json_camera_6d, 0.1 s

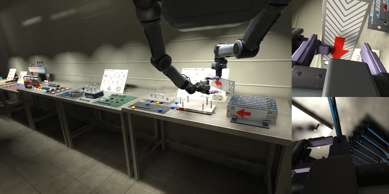R 547 -140 1224, 8 95 30, 97 -14 18, 3. L 518 -91 1190, 97 -14 18, 8 95 30, 94. Base. Camera 505, -8 -95 -30
{"right": {"position": [0.547, -0.140, 1.224], "rotation": [-0.208, -0.274, 0.939, 0.975, -0.140, 0.175], "gripper": 0.003}, "left": {"position": [0.518, -0.091, 1.190], "rotation": [0.210, 0.283, -0.936, 0.081, 0.949, 0.305], "gripper": 0.094}, "base": [0.000, 0.000, 0.000]}

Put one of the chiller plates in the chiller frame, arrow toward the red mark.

{"right": {"position": [0.547, -0.141, 1.224], "rotation": [-0.208, -0.273, 0.939, 0.974, -0.140, 0.175], "gripper": 0.000}, "left": {"position": [0.534, -0.093, 1.193], "rotation": [0.216, 0.280, -0.935, 0.087, 0.949, 0.304], "gripper": 0.094}, "base": [0.000, 0.000, 0.000]}
